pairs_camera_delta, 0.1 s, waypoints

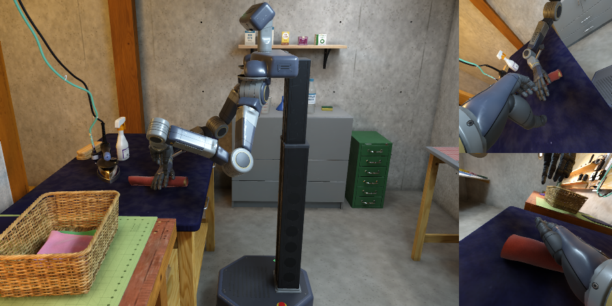R -252 166 1591, 31 94 -13, -22 -6 -97, 29, tips 56 104 75, 26 141 100, 4 153 102, -18 145 97, -40 123 86. L -246 53 1381, -3 88 48, 17 48 -86, 60, tips 15 -9 124, 21 -84 125, 4 -84 125, -12 -84 122, -27 -87 109. Base. Camera 1511, 0 -95 -32

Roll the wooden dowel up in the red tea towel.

R: position x=+2 y=+8 z=-12 rotation rx=-0.6 ry=+0.7 rz=-0.8 thumb thumb_x=+0 thumb_y=+0 thumb_z=+0 index index_x=+0 index_y=+2 index_z=-4 middle middle_x=+0 middle_y=+0 middle_z=+0 ring ring_x=+0 ring_y=+0 ring_z=+0 little little_x=+0 little_y=+1 little_z=-1 | L: position x=-1 y=-1 z=-1 grip=+1 thumb thumb_x=+0 thumb_y=+0 thumb_z=+0 index index_x=+0 index_y=+0 index_z=+0 middle middle_x=+0 middle_y=+0 middle_z=+0 ring ring_x=+0 ring_y=+0 ring_z=+0 little little_x=+0 little_y=+0 little_z=+0 | base forward=+0 left=-1 turn_left=+0.0
